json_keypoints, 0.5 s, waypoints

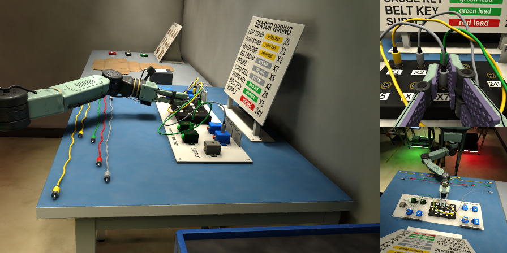R 951 -16 70, 98 0 -19, 0 -100 1, 11. Base. Camera 715 -1257 397, 21 92 -32, 98 -19 9
{"arm": {"points": [833.4, -15.7, 92.1, 951.2, -0.1, 69.4, 951.3, -31.3, 69.7]}, "base": [0.0, 0.0, 0.000]}

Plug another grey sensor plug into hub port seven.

{"arm": {"points": [833.4, -15.7, 94.0, 951.2, 7.5, 71.4, 951.3, -39.0, 71.7]}, "base": [0.2, -0.2, 0.000]}
